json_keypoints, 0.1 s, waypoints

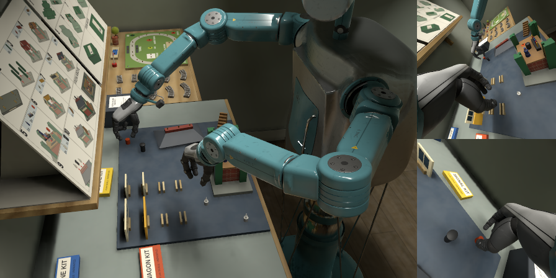R 669 -212 49, 3 1 -100, 97 26 3, 16, tips 15 25 124, 15 69 125, 6 43 74. L 467 164 162, 3 -5 -100, -50 86 -6, 25, tips 15 -27 124, 22 -67 125, 5 -67 126. Base. Camera 562 1007 915, -12 -80 -60, -99 15 -1
{"right": {"points": [665.3, -212.5, 169.4, 651.8, -216.5, 48.9, 686.4, -207.3, 50.0], "thumb": [14.7, 25.2, 124.0], "index": [15.4, 68.5, 125.2], "middle": [6.5, 43.4, 74.1]}, "left": {"points": [463.1, 169.7, 282.0, 455.5, 183.2, 160.9, 478.0, 144.2, 163.5], "thumb": [15.2, -26.7, 124.4], "index": [21.6, -66.8, 125.0], "middle": [4.6, -66.8, 125.6]}, "base": [0.0, 0.0, 0.000]}

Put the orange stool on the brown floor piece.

{"right": {"points": [666.0, -220.7, 169.4, 652.2, -224.6, 48.8, 687.6, -215.6, 50.0], "thumb": [14.8, 25.0, 124.0], "index": [15.3, 68.2, 125.2], "middle": [6.4, 44.2, 73.4]}, "left": {"points": [462.8, 168.8, 282.3, 455.2, 182.4, 161.2, 477.7, 143.3, 163.8], "thumb": [15.3, -26.5, 124.4], "index": [21.6, -66.9, 125.0]}, "base": [-0.4, 0.0, 0.000]}
